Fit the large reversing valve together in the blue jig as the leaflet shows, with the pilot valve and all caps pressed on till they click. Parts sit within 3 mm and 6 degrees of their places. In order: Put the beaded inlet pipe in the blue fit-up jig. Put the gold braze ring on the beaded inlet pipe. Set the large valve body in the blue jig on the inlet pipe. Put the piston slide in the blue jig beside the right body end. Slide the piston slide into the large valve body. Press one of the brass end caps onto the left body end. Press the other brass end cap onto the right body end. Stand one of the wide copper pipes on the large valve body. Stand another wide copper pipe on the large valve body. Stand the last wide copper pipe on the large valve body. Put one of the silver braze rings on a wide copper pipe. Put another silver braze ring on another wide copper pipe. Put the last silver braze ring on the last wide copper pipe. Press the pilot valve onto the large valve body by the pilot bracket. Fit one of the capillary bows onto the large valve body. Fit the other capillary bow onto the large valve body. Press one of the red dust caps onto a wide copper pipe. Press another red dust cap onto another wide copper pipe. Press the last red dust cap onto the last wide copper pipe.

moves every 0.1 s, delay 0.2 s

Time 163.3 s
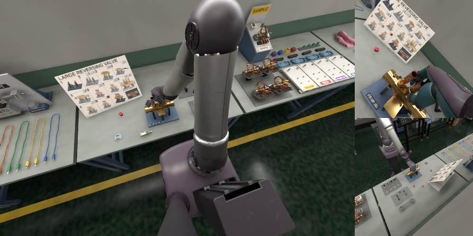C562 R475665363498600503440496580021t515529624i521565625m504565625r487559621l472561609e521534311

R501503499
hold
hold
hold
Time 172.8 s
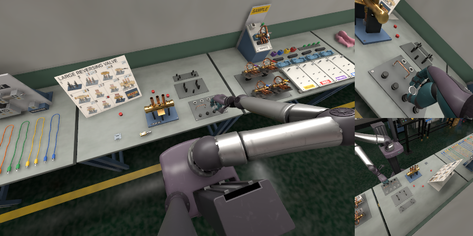C562 R566686369497600504446495584020t515528624i522562626m504564625r487556621l472558609e611577285

R469438497e476462480
R467439497e473463482
R463442496499499501500e471465484
R455449496e469466491
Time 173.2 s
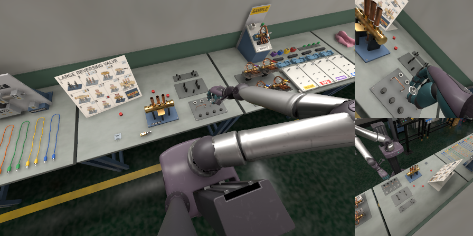C562 R556665368498600504445495584020t515528624i522562626m504564625r487556621l472558609e602561280

R448457496e466466498
R440469495500498501500e462466508
R435480495e457467516
R432490495500498501500
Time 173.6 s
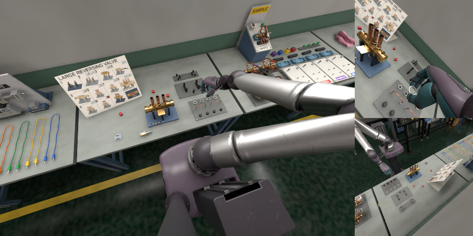C562 R541646367497600503445496583020t515528624i522562626m504564625r487556621l472558609e591548276

R431496495
R431499495500499501500
R432500494500499501500
R437501494500499501500
